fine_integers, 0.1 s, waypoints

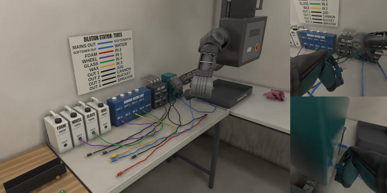R 498 -4 35, 38 11 -92, 1 -99 -12, 1, tips 16 36 105, 18 59 107, 6 45 62, -10 43 55. L 231 145 162, 31 -52 -80, -86 -51 -1, 2, tips 18 -34 106, 18 -58 108, 6 -45 62, -10 -44 55. Base. Camera -599 1339 789, 68 -62 -39, -68 -73 -3
49807,-432,3544,-29676,265,-5787,75,1625,3603,10480,1838,5850,10683,633,4505,6241,-1006,4333,5541,23079,14531,16220,23574,-13525,7954,178,1841,-3441,10551,1841,-5752,10762,644,-4485,6249,-996,-4376,5538,0,0,0

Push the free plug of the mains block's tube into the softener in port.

51814,-370,4118,-29769,350,-5918,0,2071,5506,9429,2238,3946,9482,635,4482,6167,-1002,4243,5499,23396,14560,16269,23571,-13544,7987,0,1888,-4300,10111,1956,-4904,10301,646,-4487,6240,-994,-4375,5545,7,2,-6
